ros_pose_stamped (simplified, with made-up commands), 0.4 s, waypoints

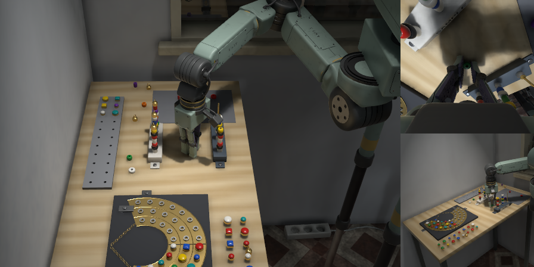R 623 -55 820, 0 0 -100, -61 -79 0, 15. Camera 652 953 1731, -4 -76 -65, -100 3 2
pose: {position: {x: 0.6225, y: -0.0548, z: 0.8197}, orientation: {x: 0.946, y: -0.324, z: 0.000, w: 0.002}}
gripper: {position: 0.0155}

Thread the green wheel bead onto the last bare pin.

pose: {position: {x: 0.6204, y: -0.0588, z: 0.8387}, orientation: {x: 0.954, y: -0.300, z: 0.000, w: 0.002}}
gripper: {position: 0.0000}
